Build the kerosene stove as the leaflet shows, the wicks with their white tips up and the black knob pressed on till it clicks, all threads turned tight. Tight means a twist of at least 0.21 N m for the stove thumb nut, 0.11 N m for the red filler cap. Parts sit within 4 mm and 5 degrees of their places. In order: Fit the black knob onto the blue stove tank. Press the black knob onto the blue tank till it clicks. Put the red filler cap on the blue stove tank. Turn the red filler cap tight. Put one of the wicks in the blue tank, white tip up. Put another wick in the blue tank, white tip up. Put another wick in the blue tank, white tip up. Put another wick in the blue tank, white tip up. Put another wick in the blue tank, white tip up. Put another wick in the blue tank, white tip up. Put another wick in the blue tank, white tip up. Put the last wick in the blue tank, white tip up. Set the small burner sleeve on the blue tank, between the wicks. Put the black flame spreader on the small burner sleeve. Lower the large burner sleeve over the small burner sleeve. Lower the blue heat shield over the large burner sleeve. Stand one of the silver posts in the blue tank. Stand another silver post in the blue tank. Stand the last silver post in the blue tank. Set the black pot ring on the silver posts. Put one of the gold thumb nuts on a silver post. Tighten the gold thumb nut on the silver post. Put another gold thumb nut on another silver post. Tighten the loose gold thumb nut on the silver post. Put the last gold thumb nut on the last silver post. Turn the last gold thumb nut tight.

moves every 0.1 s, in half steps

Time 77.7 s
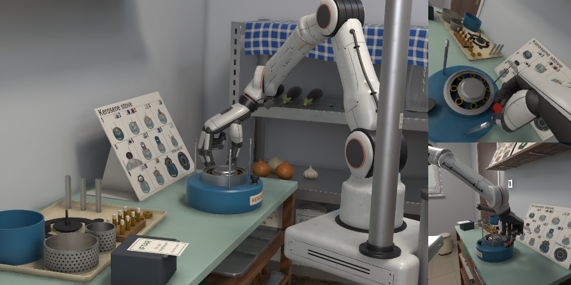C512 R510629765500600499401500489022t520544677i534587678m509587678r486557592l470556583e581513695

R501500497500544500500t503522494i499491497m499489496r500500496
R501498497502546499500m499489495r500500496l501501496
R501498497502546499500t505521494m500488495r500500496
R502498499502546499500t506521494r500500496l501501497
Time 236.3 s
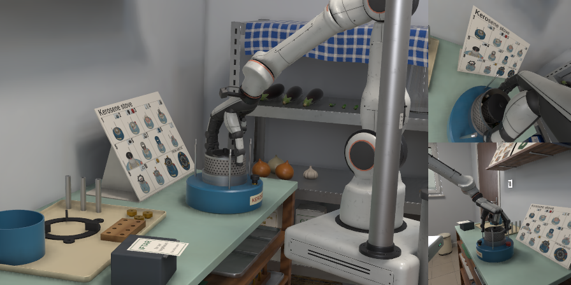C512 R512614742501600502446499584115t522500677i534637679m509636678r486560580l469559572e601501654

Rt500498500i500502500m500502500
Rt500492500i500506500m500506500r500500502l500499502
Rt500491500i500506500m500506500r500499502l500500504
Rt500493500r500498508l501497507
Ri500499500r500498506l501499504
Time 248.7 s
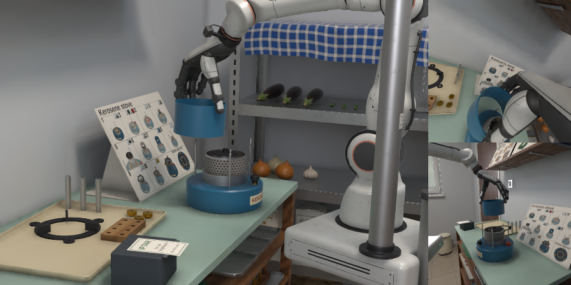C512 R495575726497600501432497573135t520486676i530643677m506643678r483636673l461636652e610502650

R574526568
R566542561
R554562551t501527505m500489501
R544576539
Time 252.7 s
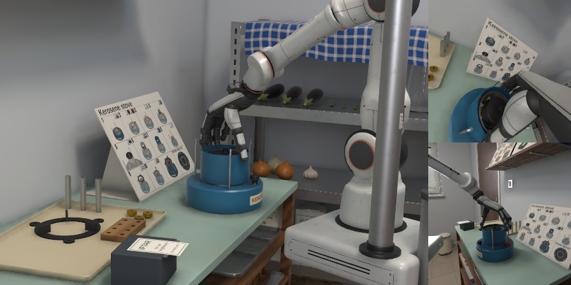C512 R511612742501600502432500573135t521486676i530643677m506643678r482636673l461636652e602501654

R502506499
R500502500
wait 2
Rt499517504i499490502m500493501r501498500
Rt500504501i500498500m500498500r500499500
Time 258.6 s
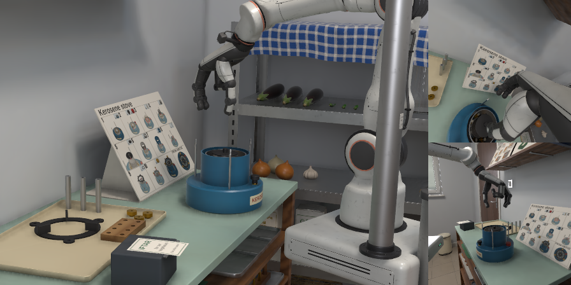C512 R503577740501600502433499574079t521519676i534617678m509621678r486557594l469555585e607502649

R440460487500502500500t500509500i500488500m500488500
R431472487t500508500i500488500m500488500
R421486486t500508500i500488500m500488500
R416500484499502503500t500508500i500488500m500488500
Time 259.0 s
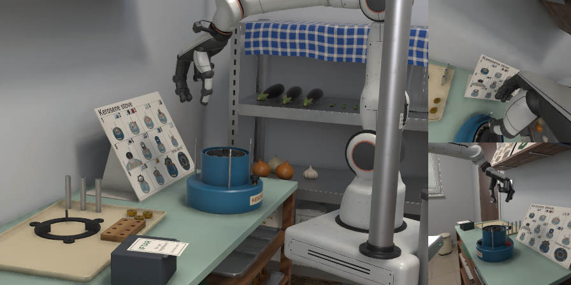C512 R487572737501600502434499575053t521529676i534601678m509605678r486557594l469555585e599501656

R410514480t500509500i500489500m500488500
R408524481t500509500i500495500m500489500
R405532480501502502500t500508500i500496500m500495500
R405540480t500503500m500497500
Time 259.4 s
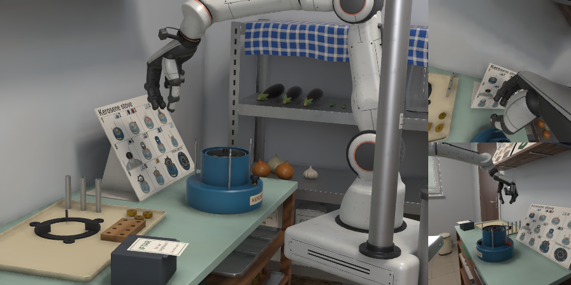C512 R465578732502600502436500576032t521539677i534593678m509593678r486557594l469555585e585503663

R405546480500502504500t500499500i500499500
R411548484t500503499i500497499m500496499r500500498l501500499
R411552484502502504500t500501500i500500499m500499500r500500499l501500500
R413554483502502504500t500503500i500498500m500499500l501500499
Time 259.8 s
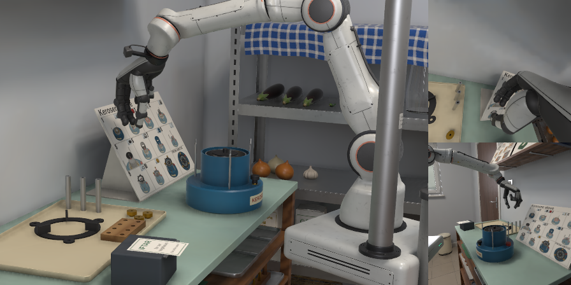C512 R445590728501600502437499577029t521541676i534591677m509591678r486557593l470555584e568508668

R415556482502502504500t501507499i500497500m500498499r500501496l500501497
R418556483t500500501i500501500m500501500r500501500l500500501
R415560482500502504500i500502500r500500501
R416558484t499496501l500500502
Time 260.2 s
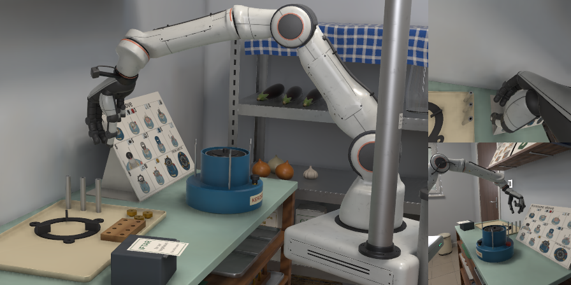C512 R425603724501600502438499578029t521542677i534591678m509592677r486557593l470555585e550518671

R416560484503502505500t500499500
R419558485l501500500
R428552485
R438542488
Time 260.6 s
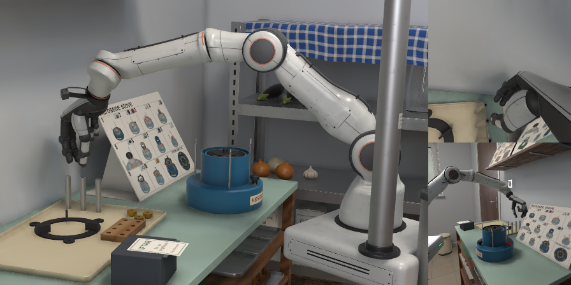C512 R408615720500600503439498579029t521541677i534591678m509592678r486557594l470556585e534533672

R454532492500500504500
R471520496
R488506499
hold
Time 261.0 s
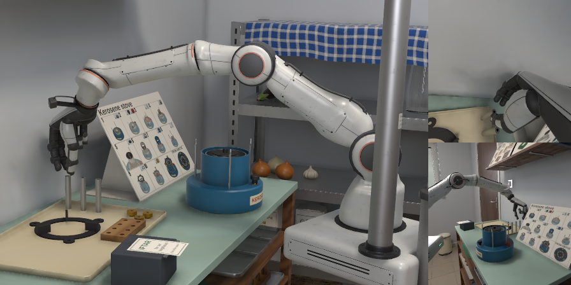C512 R402620719499600503439497579029t521541677i534591678m509592678r486557594l470556585e528541672

hold
hold
hold
hold
R505496502
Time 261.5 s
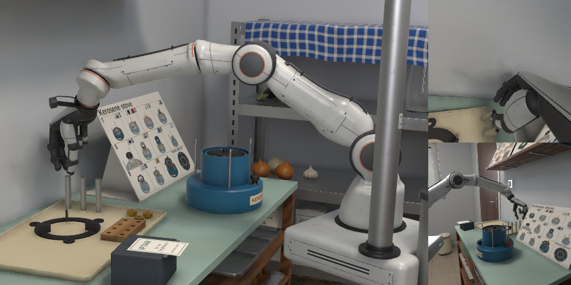C512 R402620719498600503439497579029t521541677i534591678m509592678r486557594l470556585e528541672

hold
hold
hold
R506514499500502500500
R510530497
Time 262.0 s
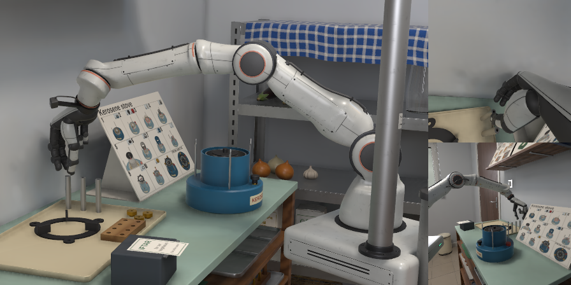C512 R402621720498600503439497579029t521541677i534591678m509592678r486557594l470556585e528540672

R509536496
R505528497
R503514501
hold
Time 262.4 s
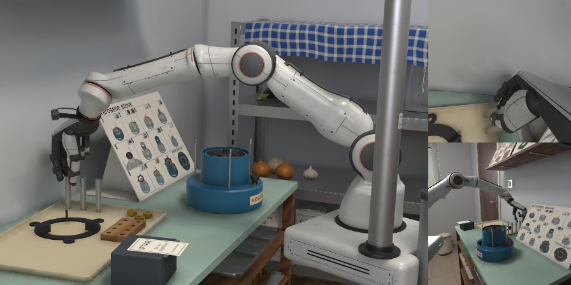C512 R403627719498600503439497579029t521541677i534591678m509592678r486557594l470556585e528541672

hold
hold
R504500498t500504499i500498500m500498500
Rt500506499i500496500m500496500
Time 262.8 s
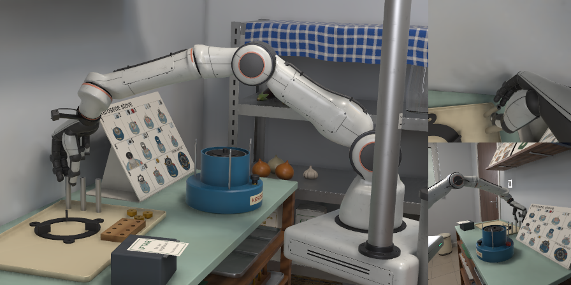C512 R403628719498600503439497579026t521543676i534590678m509591678r486557594l470556585e528541672

Rt500505500m500496500
Ri500496500m500496500
Rt500503500i500496500m500496500
Rt500504500i500496500m500496500
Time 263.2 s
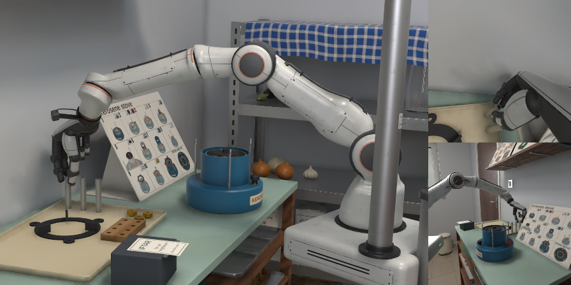C512 R403628719498600503439497579016t522548676i534585678m509585678r486557594l470556585e528541672

Rt500504500i500496500m500495500
Rt500504500i500496500m500495500
Rt500504500i500496500m500495500
Rt500504500i500496500m500495500
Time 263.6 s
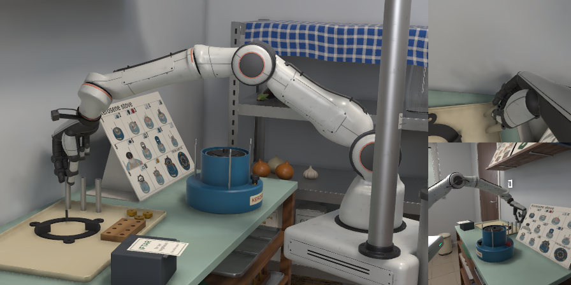C512 R403627719498600503439497579008t522552677i534581678m509580678r486557594l470556585e528541672

Rt500499500i500498500m500501500
Rt500508497i499497499m500497498r500500499l500500499
Rt501517494i498494497m499493496r500500496l500500496
Rt502520493i498493497m499491496l501500496
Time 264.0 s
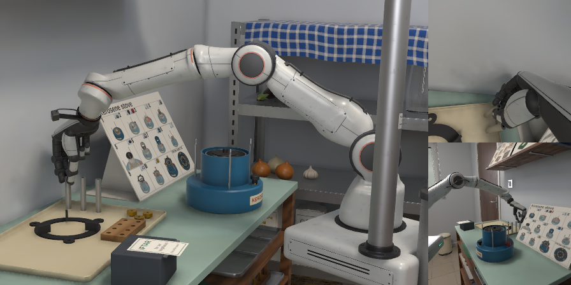C512 R403628719498600503439497579004t522554676i533580678m509579677r486557591l470556582e528541672

Rt501514495m499493497r500500496l501501496
Rt501513496r500500496l501501496
Rr500501496
Rt500513496r500501496l500501497
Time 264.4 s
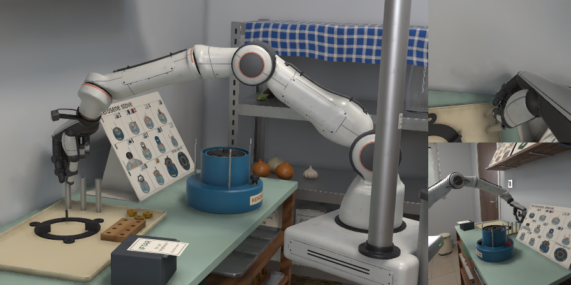C512 R403628719498600503439497579004t522554676i533580678m508579677r486557586l470557578e528541672

Rr500501496l500501497
R503494501
R503480501r500501496l500501497
R503462501
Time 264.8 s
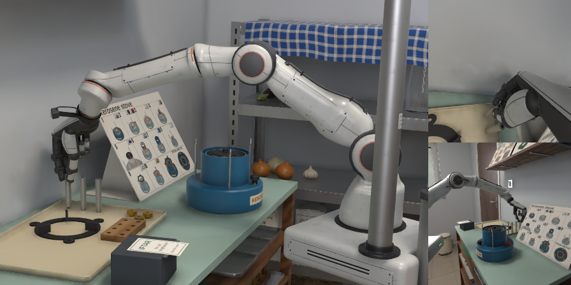C512 R403625719498600503439497579004t522554676i533580678m508579677r486558582l469558574e528541672

R507438501
R515420504r499502499l500501499
R532410511t500514495r499502499
R551412517t500515495i499492497m500493497r499502499
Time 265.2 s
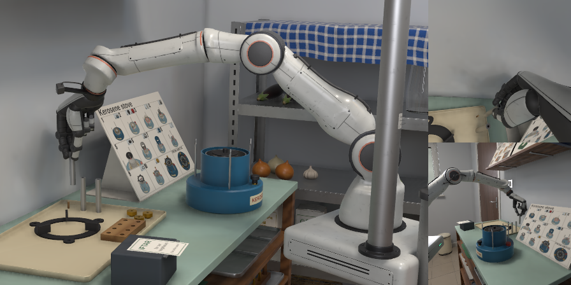C512 R408608721498600503439496579004t522554676i533580678m508579677r486560580l469560573e533534672

R567422523497500499500t500516495i499491497m500492497r500502499
R580434527496502500500t501518494i498490497m500491496
R589446531494504501500t501519493m500490495
R596454535493506499500
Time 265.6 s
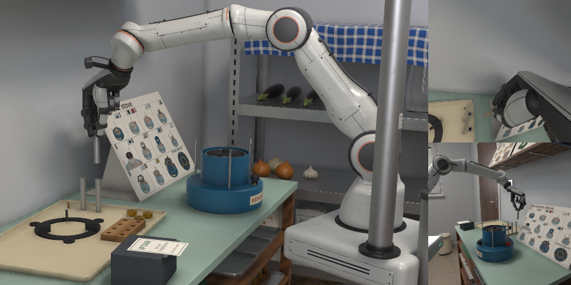C512 R425595727496600500441498581003t522555676i534579678m509579677r486561579l469560572e548520672

R596466535492508497500i498490496
R598470536490508498500
R601476537490508498500
R603478536490508498500
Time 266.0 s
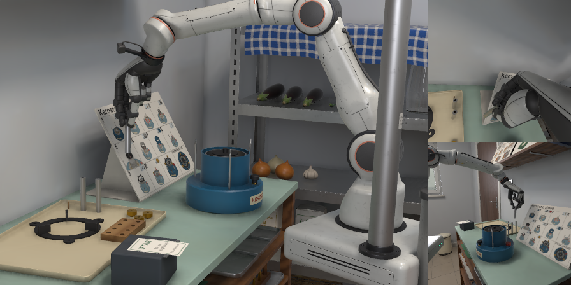C512 R446589735496600494446503584003t522555676i534579678m509579677r486561579l469560572e563511671

R603480536490508498500
R602480539490508498500
R602482539490508498500
R601482537491510500500
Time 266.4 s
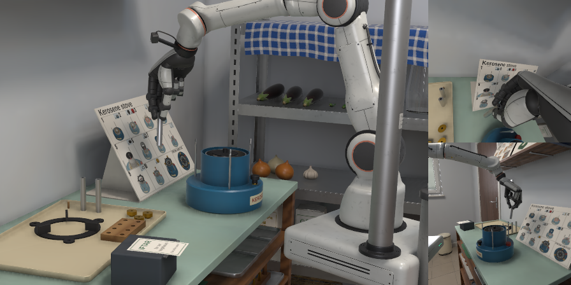C512 R468585742495599487451509587003t522555676i534579678m509579677r486561579l469560572e578505669

R601480537491510500500
R601480537491508500500
R601482537489508501500
R601482537489510501500
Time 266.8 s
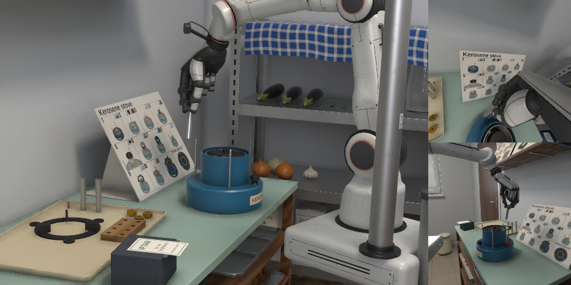C512 R490581750491598480457514589003t522555676i534579678m509579677r486561579l469560572e589503665

R604480538491510500500
R603482536491508500500
R598482536491508500500
R602482539493508499500
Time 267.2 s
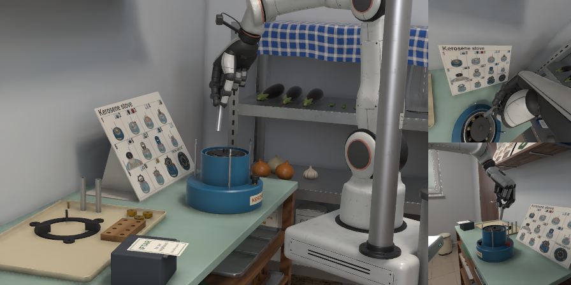C512 R512577758488596474463520591003t522555676i534579678m509579677r486561579l469560572e595502662

R599484538493508499500
R596490535493506499500
R585506531496504500500
R566520525
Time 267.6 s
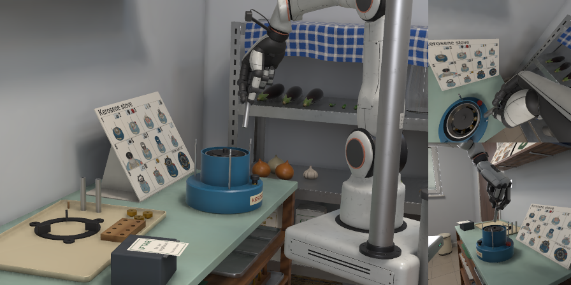C512 R532577765486595471467523592003t522555676i534579678m509579677r486561579l469560572e598502660

R540526514499502498500
R516526505
R503516501
R502506499
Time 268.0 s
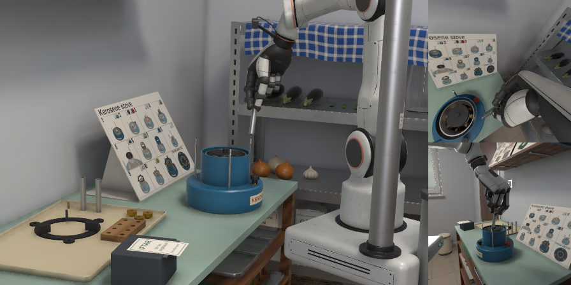C512 R535581767486595471468524592003t522555676i534579678m509579677r486561579l469560572e598502661

hold
hold
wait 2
R499500498
hold
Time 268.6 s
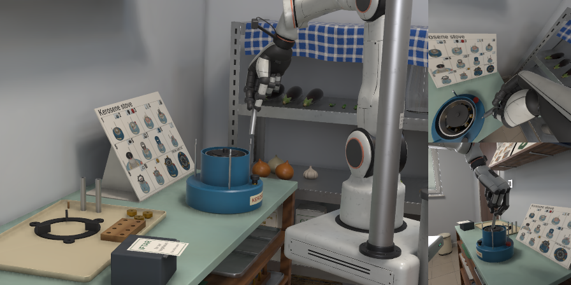C512 R535582766487595471468524592003t522555676i534579678m509579677r486561579l469560572e598502660

hold
hold
R500500496
R500502491502500499500
R501502488504500500500
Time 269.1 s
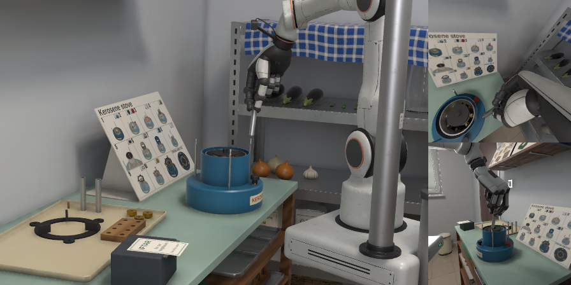C512 R535582765487595472468523592003t522555676i534579678m509579677r486561579l469560572e598502660

R501502488
R500504491
R500506496
R501506497
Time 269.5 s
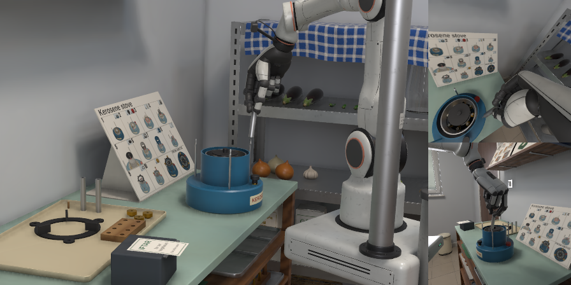C512 R535583764487595473468522592003t522555676i534579678m509579677r486561579l469560572e599501658

R501504497
R499502494502500499500
R498500492505500497500
R496500488510500497500
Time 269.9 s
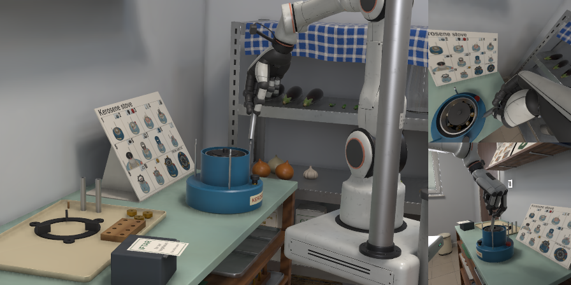C512 R534584763488596475468520593003t522555676i534579678m509579677r486561579l469560572e599501656

R496498487512500496500
R497500486513500494500
R497500486513500494500
R496500484513502496500
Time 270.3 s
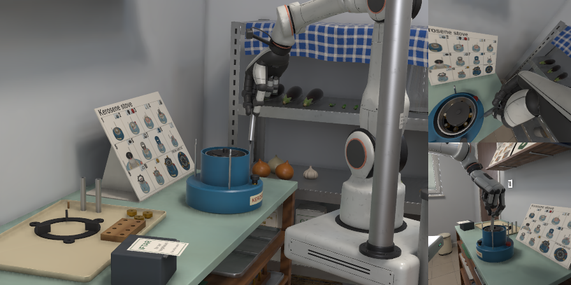C512 R533584761491598485469512594003t522555676i534579678m509579677r486561579l469560572e602502651

R496500484515502495500
R497500486515500495500
R497502486513500494500
R497502486513500494500
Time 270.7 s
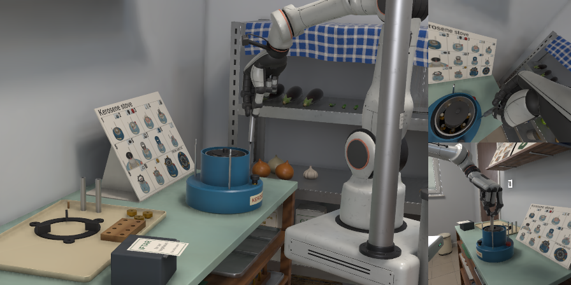C512 R533585758496600496470502595003t522555676i534579678m509579677r486561579l469560572e606502645

R496504488513500496500
R496504488513500496500
R496506488511500495500
R499506494
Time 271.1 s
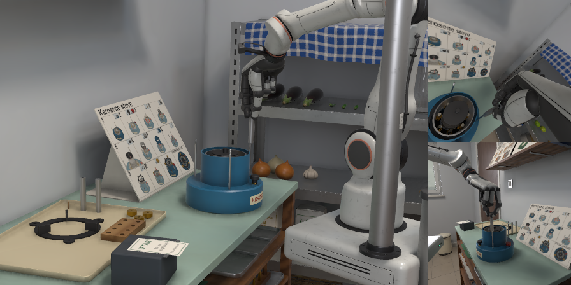C512 R532586756499600505469495595003t522555676i534579678m509579677r486561579l469560572e610503642

R501508497
R502510499
R502510499
R500506500
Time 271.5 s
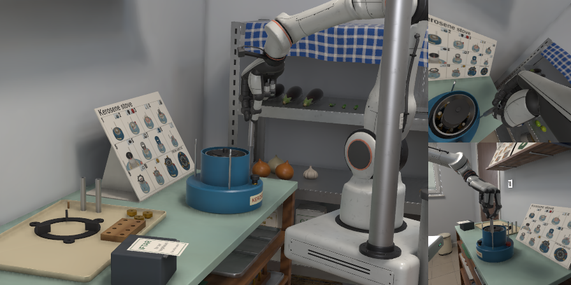C512 R532588756499600505469495595003t522555676i534579678m509579677r486561579l469560572e610503643

R500502500
hold
hold
R502512499
R503526501
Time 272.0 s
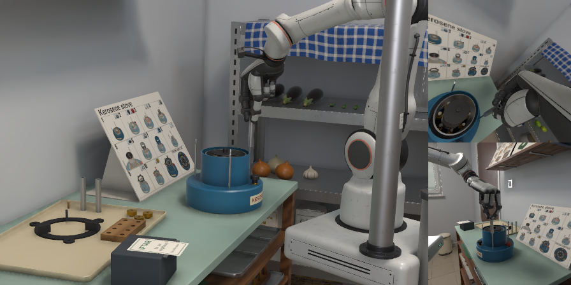C512 R532589756499600505469495595003t522555676i534579678m509579677r486561579l469560572e609503643

R503540501
R503548501
R502558499
R503560501
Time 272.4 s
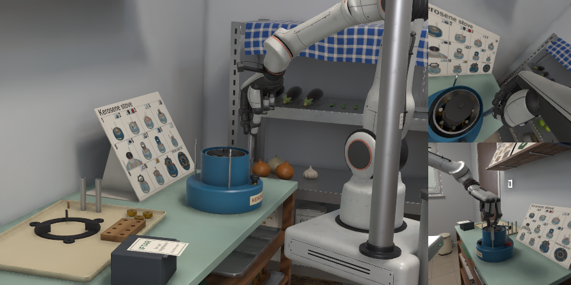C512 R532600756499600505469495595003t522555676i534579678m509579677r486561579l469560572e607502646

R503554501
R504544500502502499500
R504532500t501518494i497489496m499491496
R504522500
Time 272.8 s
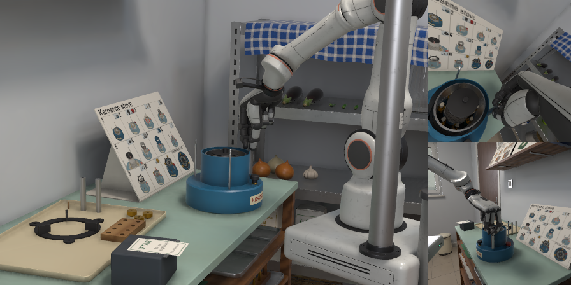C512 R531609756499600505470495595003t522555676i534579678m509578677r486561579l469560572e605502649

R505510502
hold
hold
Rt500514495i498491496m500494497
Rt500505499i499497499m500498499
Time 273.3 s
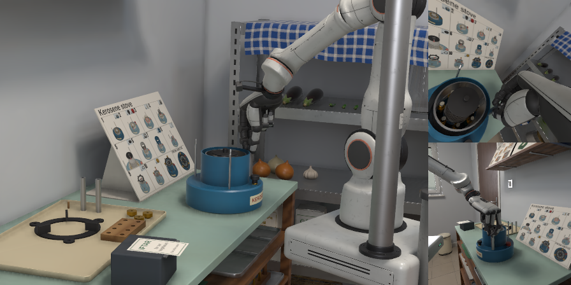C512 R531611756499600505470495595003t523555676i534579678m509578677r486561579l469560572e604502650

Rt500499500i500501500m500501500
R504498500t500499500i500501500m500501500
R504498500t499498500i500501500m500502500
Rt499498500i500501500m500503500
